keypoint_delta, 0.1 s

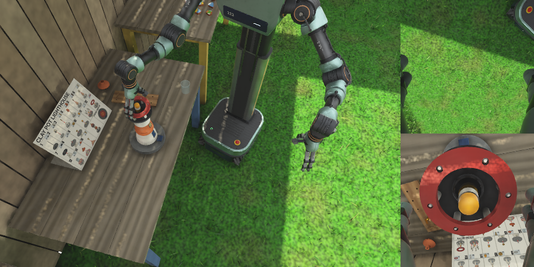R -307 1099 799, -1 100 0, -35 0 -94, 126, tips 0 -78 144, 12 77 145, -12 77 145. L 459 1106 539, -1 100 0, -3 0 100, 126, tips 0 79 143, 12 -78 144, -12 -78 144. Base. Camera 1444, 0 87 50, 100 0 0

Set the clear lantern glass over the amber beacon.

R500472499493500491508500510t500514502i500489502m500486502 L500500500500500500500500500t500501500i500500501m500500501 B500500500
